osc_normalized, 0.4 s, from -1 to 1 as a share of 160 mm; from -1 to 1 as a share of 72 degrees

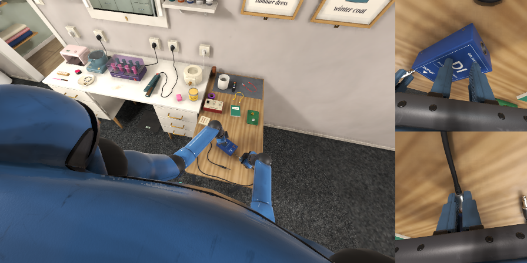R 471 -134 750, 24 27 -93, -93 33 -14, 11. L 534 14 781, 18 -34 -92, 88 47 0, 29. Base. Camera 85 25 1656, 45 18 -87, 38 -93 0

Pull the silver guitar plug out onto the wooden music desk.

[0.054, -0.019, -0.001, 0.004, 0.006, -0.007, 1.00, 0.000, 0.000, 0.000, 0.000, 0.000, 0.000, 0.38, 0.000, 0.000, 0.000]
